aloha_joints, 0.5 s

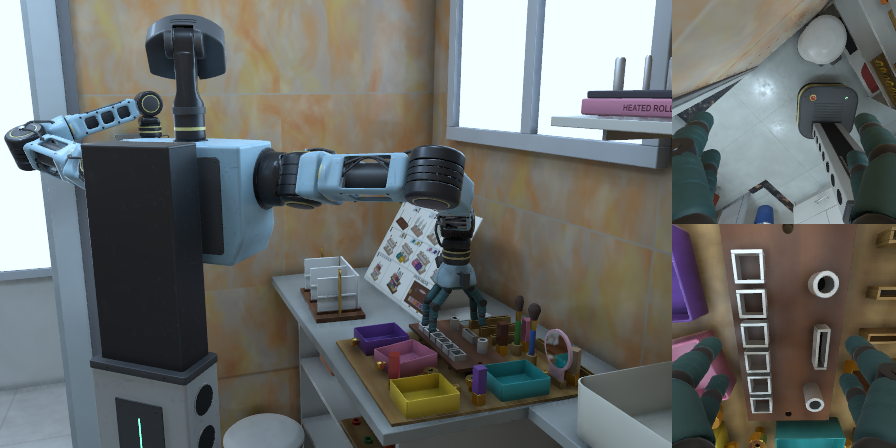R joints 68 111 -94 117 -95 65 -119, 280 -497 81, 0 0 -100, 59 -81 0, 102, tips 19 -59 131, 19 59 131, -19 59 131, -19 -59 131. L joints 146 82 -121 122 110 -107 131, 353 335 329, 0 0 -100, 0 -100 0, 112, tips 19 66 131, 19 -66 131, -19 -66 131, -19 66 131. Torso joints 740. Base. Camera -952 -696 568, 91 35 -21, 36 -93 -1
[2.542, 1.430, -2.105, 2.131, 1.911, -1.867, 2.287, 1.00, 0.019, 0.066, 0.131, 0.019, -0.066, 0.131, -0.019, -0.066, 0.131, -0.019, 0.066, 0.131, 1.195, 1.935, -1.645, 2.045, -1.649, 1.130, -2.076, 0.91, 0.019, -0.059, 0.131, 0.019, 0.059, 0.131, -0.019, 0.059, 0.131, -0.019, -0.059, 0.131, 0.740, 0.000, 0.000, 0.000]

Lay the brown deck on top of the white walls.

[2.542, 1.431, -2.105, 2.132, 1.911, -1.868, 2.287, 1.00, 0.019, 0.066, 0.131, 0.019, -0.066, 0.131, -0.019, -0.066, 0.131, -0.019, 0.066, 0.131, 1.149, 1.871, -1.707, 1.988, -1.686, 1.028, -2.066, 0.91, 0.019, -0.059, 0.131, 0.019, 0.059, 0.131, -0.019, 0.059, 0.131, -0.019, -0.059, 0.131, 0.740, 0.000, 0.000, 0.000]
